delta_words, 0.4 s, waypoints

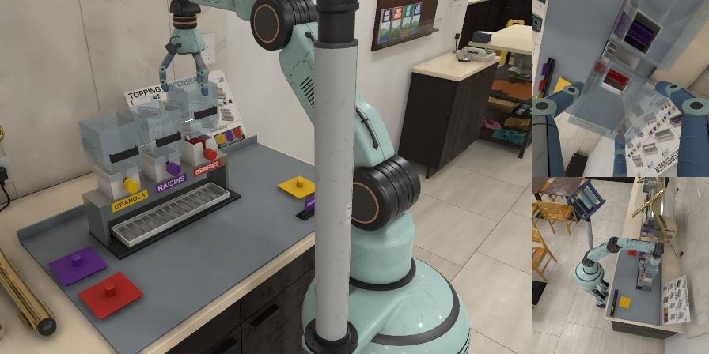R -201 342 1125, 0 100 0, -71 0 71, 110, tips 0 -63 147, 55 31 147, -56 31 147. Base. Camera 698, 1 49 87, 100 -1 0

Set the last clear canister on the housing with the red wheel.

R down 16 ccw 1 close 15t500517500i476489499m525487500 B500500500
